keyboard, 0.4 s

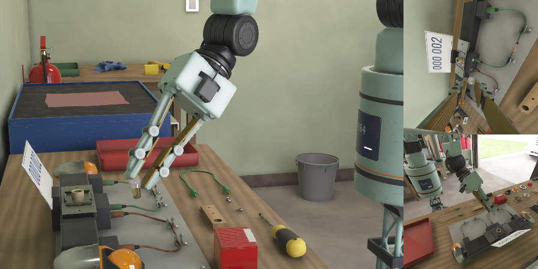R -108 324 1050, -50 72 -49, 72 66 24, 23. Camera 434, 0 23 97, 100 0 0

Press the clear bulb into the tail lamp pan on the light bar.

> a51 r21 w6 i16 q17 j15 x23
